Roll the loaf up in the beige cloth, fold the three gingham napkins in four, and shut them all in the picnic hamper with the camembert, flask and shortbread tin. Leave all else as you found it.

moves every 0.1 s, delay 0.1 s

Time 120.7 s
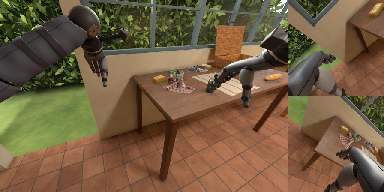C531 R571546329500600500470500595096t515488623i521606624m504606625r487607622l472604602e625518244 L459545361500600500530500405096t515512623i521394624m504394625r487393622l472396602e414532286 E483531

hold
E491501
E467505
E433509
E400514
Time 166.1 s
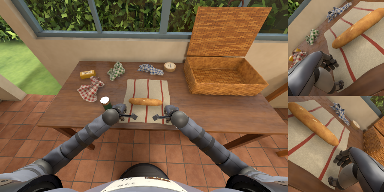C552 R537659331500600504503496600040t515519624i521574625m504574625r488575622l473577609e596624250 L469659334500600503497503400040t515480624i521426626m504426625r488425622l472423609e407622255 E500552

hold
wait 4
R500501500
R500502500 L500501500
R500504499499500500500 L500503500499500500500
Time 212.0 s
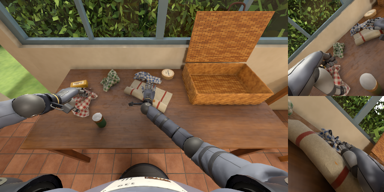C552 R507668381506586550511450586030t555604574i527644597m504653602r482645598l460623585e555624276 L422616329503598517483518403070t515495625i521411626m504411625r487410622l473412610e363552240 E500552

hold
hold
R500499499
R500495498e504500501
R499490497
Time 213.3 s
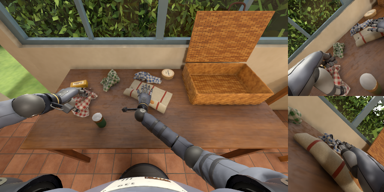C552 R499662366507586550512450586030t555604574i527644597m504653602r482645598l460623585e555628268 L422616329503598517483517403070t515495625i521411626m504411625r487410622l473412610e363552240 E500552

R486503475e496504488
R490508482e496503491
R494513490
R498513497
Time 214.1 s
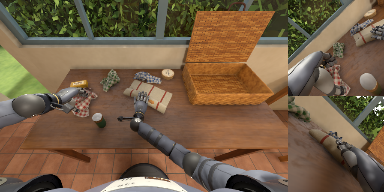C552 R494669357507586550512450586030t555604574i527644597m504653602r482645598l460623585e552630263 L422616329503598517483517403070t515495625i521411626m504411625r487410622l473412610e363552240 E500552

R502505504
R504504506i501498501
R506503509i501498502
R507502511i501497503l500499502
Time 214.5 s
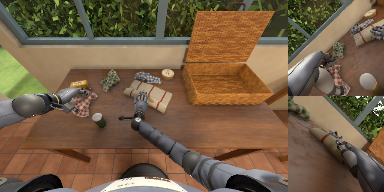C552 R495670359507586550512449585030t555604574i526645595m504653602r482645598l460624584e552629264 L422616329503598517483518403070t515495625i521411626m504411625r487410622l473412610e363552240 E500552

R507502511
R506501511
R506501510i500497504
R507501511i500497504
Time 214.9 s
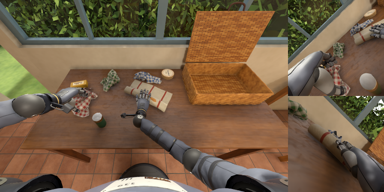C552 R498670364507586551512449585030t555604574i527644595m504653602r482645598l460623586e553629266 L422616329503598517483518403070t515495625i521411626m504411625r487410622l473412610e363552240 E500552

R507501511l500500499
R507502511i501496504
R507502511
R507502511
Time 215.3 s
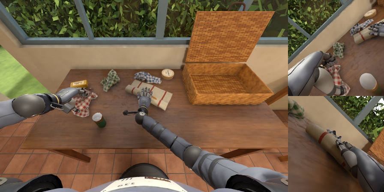C552 R500670368506586551512449585029t555604574i527643597m504653602r482645598l460622585e554628269 L422616329503598517483518403070t515495625i521411626m504411625r487410622l473412610e363552240 E500552

R507502511
R506501509t500499502i500500501
R504501507
R502501504t499499502i499502498
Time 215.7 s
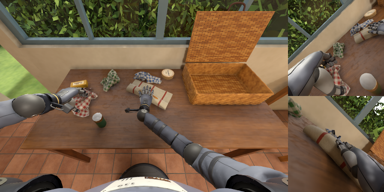C552 R503670372506586550511449585028t556604573i527642599m504653602r482645598l460623585e554627271 L422616329503598517483518403070t515495625i521411626m504411625r487410622l473412610e363552240 E500552

Rt500498502
Rt500499502
R501502500t500499503
hold
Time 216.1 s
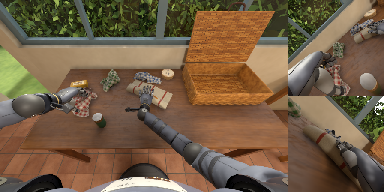C552 R503670373506586550512449585029t556604574i527643597m504653602r482645598l460623585e554626272 L422616329503598517483518403070t515495625i521411626m504411625r487410622l473412610e363552240 E500552

hold
hold
R502503502
R503502504
R504502506
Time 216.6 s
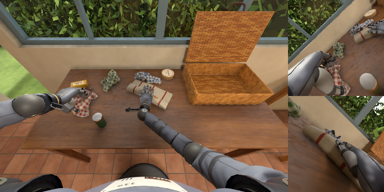C552 R503670373506586551512449585029t556604574i527643597m504653602r482645598l460623585e554626272 L422616329503598517483518403070t515495625i521411626m504411625r487410622l473412610e363552240 E500552

R505503508498501500500
R506503509t499498503
R506503509498500499500
R507503509
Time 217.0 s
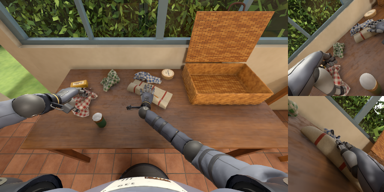C552 R504669376506586550512450585029t556604574i527643597m504653602r482645598l460623585e554626274 L422616329503598517483518403070t515495625i521411626m504411625r487410622l473412610e363552240 E500552

R507504509
R507504509t499499503
R506504508498501499500
R506504507
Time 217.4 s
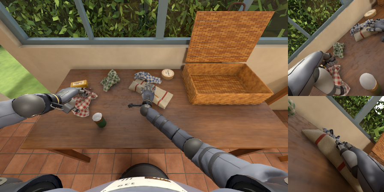C552 R507669380506586550512450586030t556604574i527643597m504653602r482645598l460623585e555624276 L422616329503598517483518403070t515495625i521411626m504411625r487410622l473412610e363552240 E500552

R505504506
hold
hold
hold
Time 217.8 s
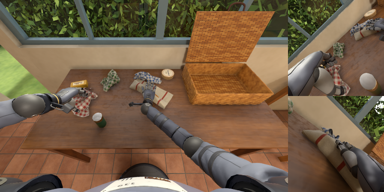C552 R508669382506587550512450586030t556604574i527643597m504653602r482645598l460623585e555624277 L422616329503598517483518403070t515495625i521411626m504411625r487410622l473412610e363552240 E500552

R502504500e502498503
R502502500t498499503
R502498501
R502494500
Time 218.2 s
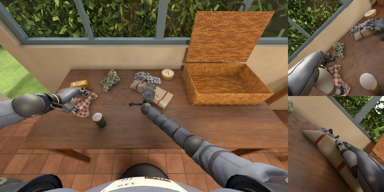C552 R508669381506587549512450586030t556603575i527643597m504653602r482645598l460623585e555623278 L422616329503598517483518403070t515495625i521411626m504411625r487410622l473412610e363552240 E500552

R501490500t498500501
R499487499499500500500t499501499
R499486498t501501498
R499488496
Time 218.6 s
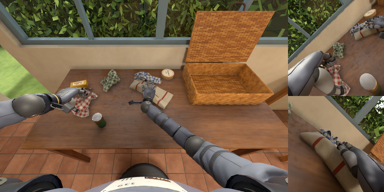C552 R508664381507587548512451587030t554603576i527643597m504653602r482645598l460623585e556623277 L422616329503598517483517403070t515495625i521411626m504411625r487410622l473412610e363552240 E500552

R496490490t501500499
R494493483500501500500t501500499
R492495478
R491496475499501500500t500500499
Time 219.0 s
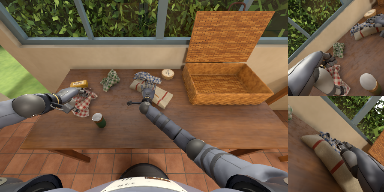C552 R506660376507587548512452587030t556604575i527643597m504653602r482645598l460623585e557625274 L422616329503598517483517403070t515495625i521411626m504411625r487410622l473412610e363552240 E500552

R491496474
R492496474499502500500e501506487
R492497476
R493498479
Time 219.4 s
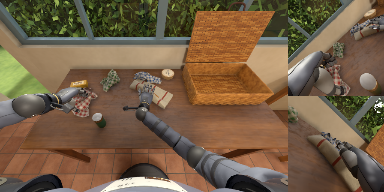C552 R502659365508588547514453587030t555604574i526643597m504653602r482645598l460623585e557628268 L422616329503598517483517403070t515495625i521411626m504411625r487410622l473412610e363552240 E500552

R495499485
R498499492
hold
hold
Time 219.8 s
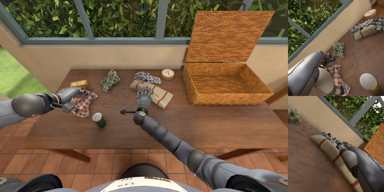C552 R501658359508588547514453587030t555604574i526643597m504653602r482645598l460623585e557629264 L422616329503598517483518403070t515495625i521411626m504411625r487410622l473412610e363552240 E500552

hold
hold
R501499499 L502501501t500505500i500495500m500495500r500495500l500493498
R503498497 L506502503500501500500t500513499i500487499m500486500r501489500l500490496
R509497494499499501500 L515503508500503500500t500514499i500489500m500486500r500486500l499486494
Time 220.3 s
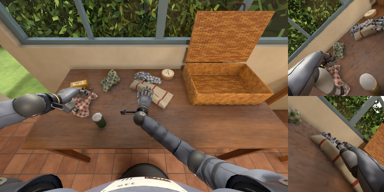C552 R501658359508588547514453587030t555604574i526643597m504653602r482645598l460623585e557629264 L422616330503598517483517403076t515498625i521407626m504408625r487407622l473409609e363552240 E500552

R515495491499497501500 L523506513500505500500r500491500
R520493488499496500500 L529507517500507500500i500497500r500496500
R521493487499496500500 L531508519500507500500
R521493487499496500500 L532508519500507500500
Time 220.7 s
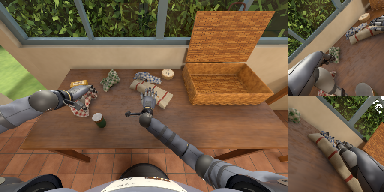C552 R507655354506589546511454588030t555604574i526643597m504653602r482645598l460623585e564630261 L432619335504598517475517405096t514511623i521397625m504396625r487395622l472397603e365567247 E500552

R521493486498496500500 L531508518500507500500
R521492486498497500500e528497492 L531509518500507500500
R521492486499497500500 L532509519501507500500
R521493487499496500500 L532508519501507500500
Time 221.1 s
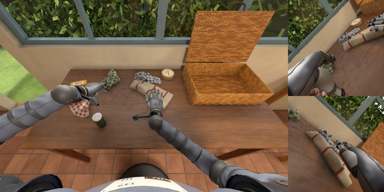C552 R516652349503590544506456590030t555604574i526643597m504653602r482645598l460623585e576630256 L446623344506599516465517408096t515511623i521398625m504396625r487395622l472397603e372583259 E500552

R521493487499496500500 L532507519500507500500
R521493486498496500500 L531508518500507500500
R520494486498496500500 L531509518500507500500
R520495485 L531509518501507500500
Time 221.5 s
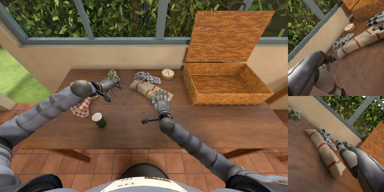C552 R525649343500591542500458591030t555604574i526643597m504653602r482645598l460623585e588627251 L460626352508599515455517412096t515511623i521398625m504396625r487395622l472397603e382592271 E500552

R520496484499498500500 L532508519501507500500
R519498483499498500500 L531508519500507499500
R519498484499498500500e525486488 L531508518500507499500e524504522
R519498484499498500500e526485489 L531510518501506500500
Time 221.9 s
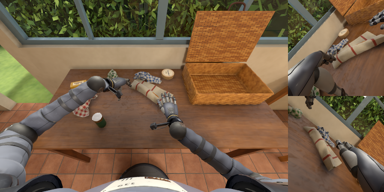C552 R533648336499591541498459591030t555604574i526643597m504653602r482645598l460623585e598623245 L473630360510599514446517417096t515511623i521398625m504396625r487395622l472397603e393598281 E500552

R519498483498498500500 L531510518501505500500
R519499483498498500500 L530511518500504500500
R519498483499498500500 L530511518500504500500
R519498483499498500500 L530512518501504500500
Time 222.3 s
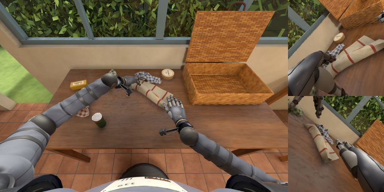C552 R542647328498592539495461592030t555604574i526643597m504653602r482645598l460623585e609616240 L487635368510599513440517422096t515511623i521398625m504396625r487395622l472397603e405599290 E500552

R519498483 L530511518501504500500
R518498484499498500500 L529510517500504500500
R516499486 L525509515500503499500
R511499491499499500500 L517506509501502499500
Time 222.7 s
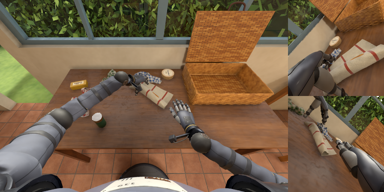C552 R550646321496592538492462592030t555604574i526643597m504653602r482645598l460623585e619608234 L499639375511599512435517426096t515511623i521398625m504396625r487395622l472397603e418600297 E500552

R505499495 L508503504501501500500
L502501502
hold
hold
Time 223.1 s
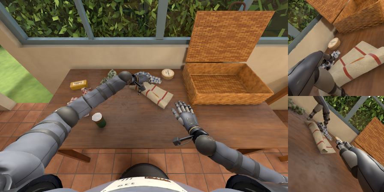C552 R552646319496593538492462592030t555604574i526643597m504653602r482645598l460623585e622603232 L503641377511599513434517427096t515511623i521398625m504396625r487395622l472397603e423600299 E500552

hold
L501501500
L502503501
R500500500 L505508502500501500500
L508512503500503500500
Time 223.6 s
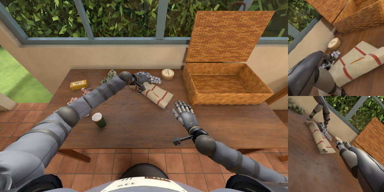C552 R552646319496593537492462592030t555604574i526643597m504653602r482645598l460623585e622603232 L503641378511598513434517427096t515511623i521398625m504396625r487395622l472397603e423600299 E500552

L510515504500503500500
L509516505500502500500
L508517504500502500500
L506517503
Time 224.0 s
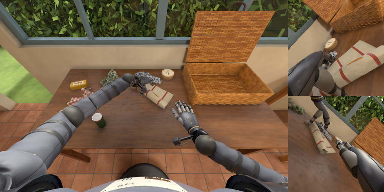C552 R552646319496593537492462592030t555604574i526643597m504653602r482645598l460623585e622603232 L507647379512599512432517429096t515511623i521398625m504396625r487395622l472397603e428601300 E500552

L504516502
L502515502
L502514502
L502512502
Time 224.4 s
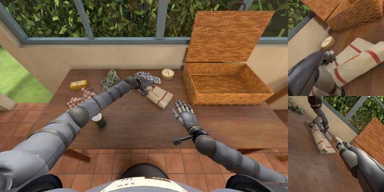C552 R552646319496593537492462592030t555604574i526643597m504653602r482645598l460623585e622603232 L509655380512599512431517430096t515511623i521398625m504396625r487395622l472397603e432602300 E500552

L501508501
L501504501
hold
hold
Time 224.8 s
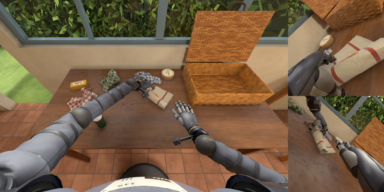C552 R552646319496593537492462592030t555604574i526643597m504653602r482645598l460623585e622603232 L509658381512599512431517430096t515511623i521398625m504396625r487395622l472397603e435603300 E500552

hold
Lt500489501i500506500m500508500r500508500l500506503
Lt500486501i500510500m500512500r500511500l500509504
Lt500487500i500510499m500512500r500511500l500508504
Lt500490499i500509499m500512500r500511500l501506503
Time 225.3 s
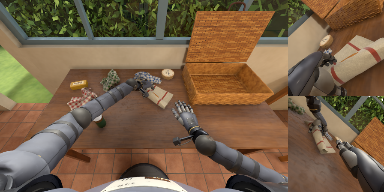C552 R552646319496593537492462592030t555604574i526643597m504653602r482645598l460623585e622603232 L509658381512599512431517430082t515501625i521405626m504403625r488403622l472403606e435603300 E500552

Lt500488500i500511500m500512500r500511500l501512502
Lt500486500i500513500m500512500r500511500
Lt500488500i500513500m500512500r500511500l500513500
Lt501500500i500501500m500501500r500507500l500505500
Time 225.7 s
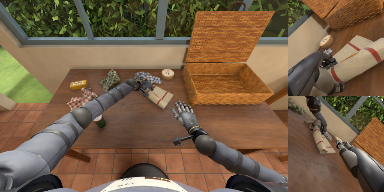C552 R552646319496593537492462592030t555604574i526643597m504653602r482645598l460623585e622603232 L509658381512599512431517430052t515486625i521419625m504419626r488418622l473417609e435603300 E500552

Lt501495500i500502500m500502500r500505500l500504500
Lt500489499i500504500m500502499
Lt500487498i500505499m500503499
Lt500487498i500506499r500504499
Lt500487498m500504499r500503499l500501500
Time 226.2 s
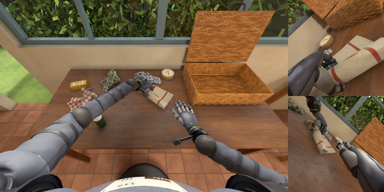C552 R552646319496593537492462592030t555604574i526643597m504653602r482645598l460623585e622603232 L509658381512599513431517430052t515487625i521420626m504420625r487421622l473423609e435603300 E500552

hold
Lr500502499
Lt500487499
hold
Lr500501500
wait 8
L499500499
hold
L498499497499500500500
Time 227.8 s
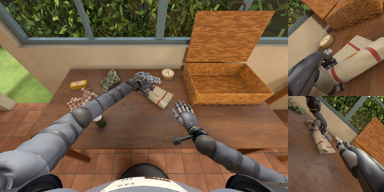C552 R552646319496593537492462592030t555604574i526643597m504653602r482645598l460623585e622603232 L509658381512599512431517430051t515486624i521420625m504420625r487421622l473424609e434603300 E500552

L496498495499499501500
L495497493498499501500
L494497491498498502500
L493497488498496502500e488500497
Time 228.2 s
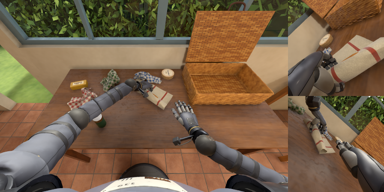C552 R552646319496593537492462592030t555604574i526643597m504653602r482645598l460623585e622603232 L508658379511599511431515429051t515486624i521420625m504420625r487420622l473424609e432604299 E500552

L492498485497495502500e487502495
L490498483497494502500
L489499482497493502500
L489499481496493503500
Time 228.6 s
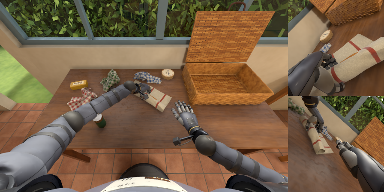C552 R552646319496593537492462592030t555604574i526643597m504653602r482645598l460623585e622603232 L504657372507600507437510423052t515486624i521420625m504420625r487421622l473424609e427605296 E500552

L490499481496493503500
L490499481497493503500
L490499481497493502500
L491499481496492502500
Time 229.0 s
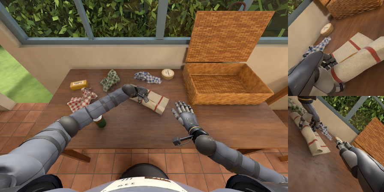C552 R552646319496593537492462592030t555604574i526643597m504653602r482645598l460623585e622603232 L499657364502600503446504416052t515486624i521420625m504419625r487421622l473424609e422608292 E500552

L493500480496491502500
L495500479496490502500
L496500479496489502500
L498500479496488502500
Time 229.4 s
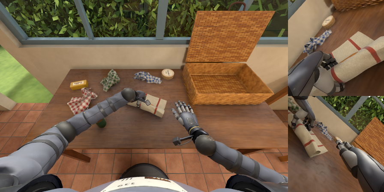C552 R552646319496593537492462592030t555604574i526643597m504653602r482645598l460623585e622603232 L496657355500600497458498409052t515487624i521420625m504419625r487420622l473424609e420611288 E500552

L498500479496488502500
L498500478496489501500
L498499478496489501500
L498500479496489502500e502505494
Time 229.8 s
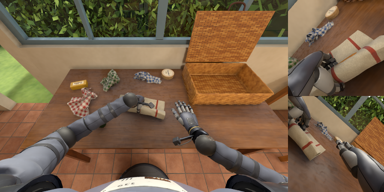C552 R552646319496593537492462592030t555604574i526643597m504653602r482645598l460623585e622603232 L495657345499600492475492404052t515487624i521420625m504419625r487420622l473424609e420614284 E500552

L498500480496489502500e503504495
L499501482496491501500
L499502485496494501500
L499503488497497501500
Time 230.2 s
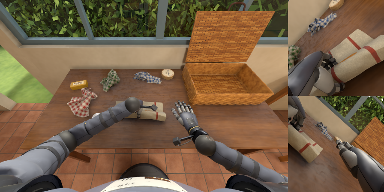C552 R552646319496593537492462592030t555604574i526643597m504653602r482645598l460623585e622604232 L494658337499599486489486402052t515487624i521420625m504419625r487420622l473424609e421617281 E500552

L500503491498498500500
L500502494498499500500
L500502496
hold
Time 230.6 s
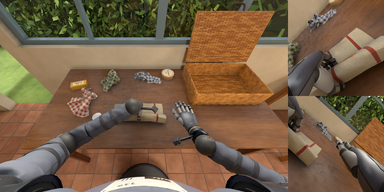C552 R552646319496593537492462592030t555604574i526643597m504653602r482645598l460623585e622604232 L494658334499599483492483402052t515487624i521420625m504419625r487420622l473424609e422618279 E500552

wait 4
Lt500489499i500505500m500503500r501500500l500499500
Lt500499500i500497500m500496500r500494500l500494501
L500501499t500510500i500489500m500489500r500487500l500486499
Lt500514500i500487500m500487500r500487500l500486498
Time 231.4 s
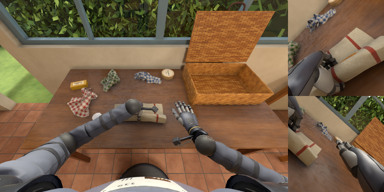C552 R552646319496593537492462592030t555604574i526643597m504653602r482645598l460623585e622604232 L494658333499599483492483402055t515487625i521418625m504417625r488417622l473419610e422618279 E500552

L500499500t500513500i500490500m500491500r500491500
hold
L499498500t500502500
Ll500499500
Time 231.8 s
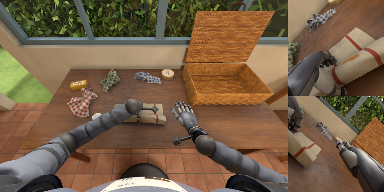C552 R552646319496593537492462592030t555604574i526643597m504653602r482645598l460623585e622604232 L494658333499598483492483402080t515501625i521406625m504406625r487405622l473407608e422618279 E500552

L500499501
L500499500l500498500
L500499500l500498499
hold
